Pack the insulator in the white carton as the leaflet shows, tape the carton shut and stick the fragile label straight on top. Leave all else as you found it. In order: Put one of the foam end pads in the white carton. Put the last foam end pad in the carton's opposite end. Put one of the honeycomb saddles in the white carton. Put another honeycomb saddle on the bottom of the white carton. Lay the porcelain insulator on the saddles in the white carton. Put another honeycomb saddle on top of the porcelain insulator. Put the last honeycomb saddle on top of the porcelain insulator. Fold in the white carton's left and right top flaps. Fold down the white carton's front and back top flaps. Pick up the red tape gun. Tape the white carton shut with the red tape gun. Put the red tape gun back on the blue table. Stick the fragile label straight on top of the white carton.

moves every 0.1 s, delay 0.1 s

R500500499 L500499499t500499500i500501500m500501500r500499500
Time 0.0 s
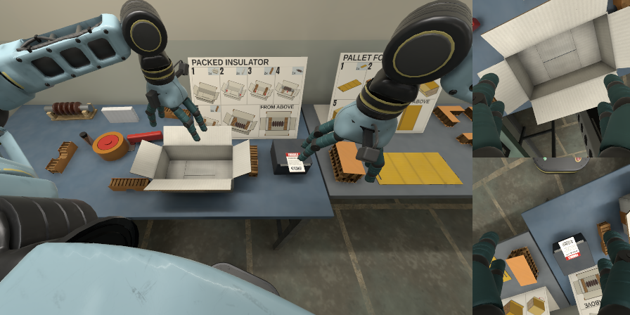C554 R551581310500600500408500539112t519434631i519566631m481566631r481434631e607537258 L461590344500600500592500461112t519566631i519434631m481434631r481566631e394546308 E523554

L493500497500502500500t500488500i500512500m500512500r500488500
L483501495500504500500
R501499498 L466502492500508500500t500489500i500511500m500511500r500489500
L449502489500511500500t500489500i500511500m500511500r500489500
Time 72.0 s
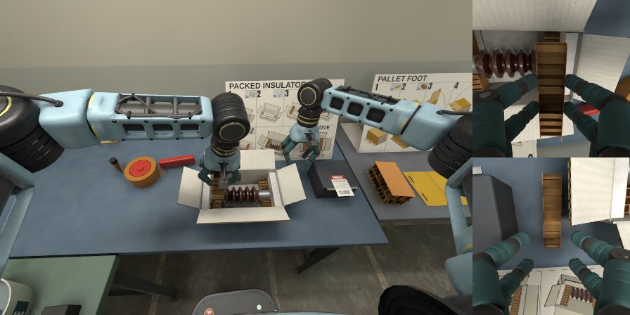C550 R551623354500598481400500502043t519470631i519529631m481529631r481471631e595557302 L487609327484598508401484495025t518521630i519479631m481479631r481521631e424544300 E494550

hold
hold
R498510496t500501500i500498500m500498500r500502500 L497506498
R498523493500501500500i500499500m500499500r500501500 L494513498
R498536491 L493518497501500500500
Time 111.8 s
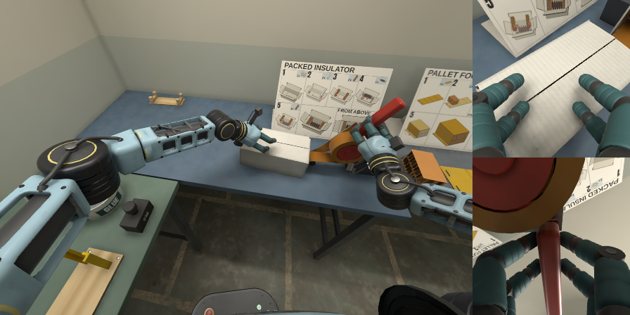C550 R597593360519501598413454517015t518483630i519514630m481516631r481484630e625559249 L524620376564564543556500417059t519538631i519462631m481466631r481534631e433568302 E494550

L498506493500496501500m500512499r500491499
L497507489500493501500m500511499
L496507486500491501500r500494500e496487502
Ri500463474m500458468 L496507484500491501500m500512498r500496501e495488501
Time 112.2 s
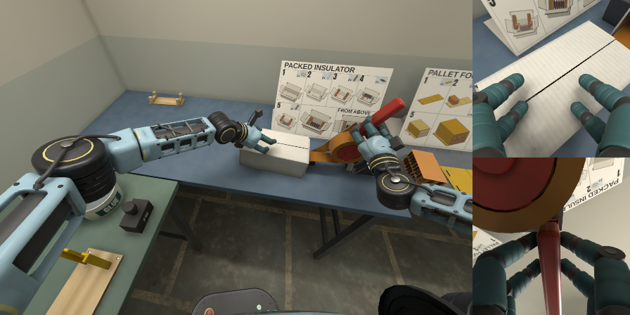C550 R597593360518501598413454517015t518483630i519514630m481515631r481484630e625559249 L524620373561564547560500420059t519538631i519462631m481463632r481531630e431565302 E494550

L496506484500491501500m500512498r500498501e495492500
L497501486499493500500r500501501e497495501
L497492491m500503499r500506501e497492501
L497481495m500499500r500509502
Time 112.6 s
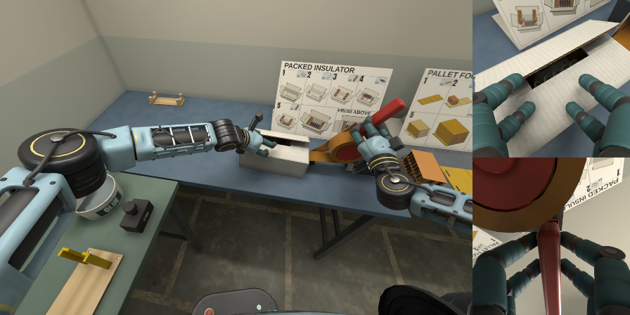C550 R597593360519501598413454517015t518483630i519514630m481515631r481484630e625559249 L523620370557564551567500426060t519538631i519461631m481474630r481527630e429562302 E494550

L498469498m500496501r500510501
L496466504500502501500t500509500i500492500m500484502r500516500
L494468513500507501500m500480502
L492475519500510500500m500479501
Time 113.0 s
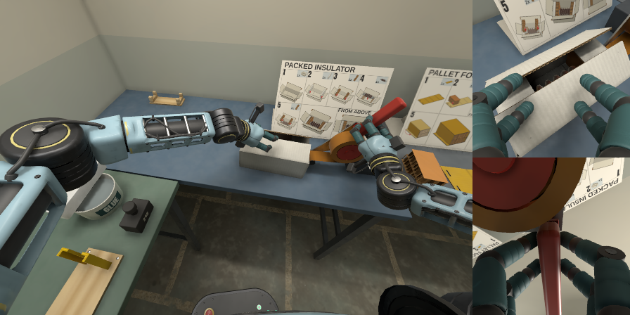C550 R597593360519501598413454517015t518483630i519514630m481515631r481484630e625559249 L522610371558565550565500424071t519544631i519457631m481464631r481542631e428556302 E494550

L492480521500511499500m500485499
L493487516501509499500m500494499
Lm500500499
Lm500502500r500501500
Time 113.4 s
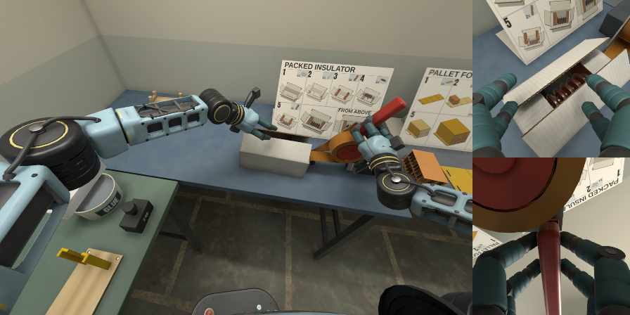C550 R597593360519501598413454517015t518483630i519514630m481515631r481484630e625559248 L521605377563564543557500418076t519547631i519454631m481451631r481546631e429558302 E494550

hold
L499499498500500500500
Li500499500
hold
L498499500
L499501506500503500500
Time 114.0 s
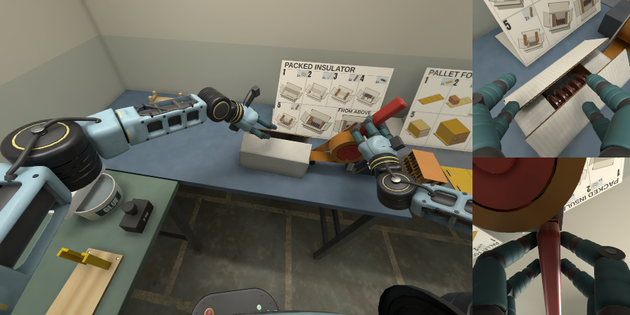C550 R597593360519501598413454517015t518483630i519514630m481515631r481484630e625559248 L521604377563564543556500417077t519547631i519453631m481453631r481547631e429558302 E494550

L500504512500506500500
L500510511500506500500
L500515507500505500500
L499519503
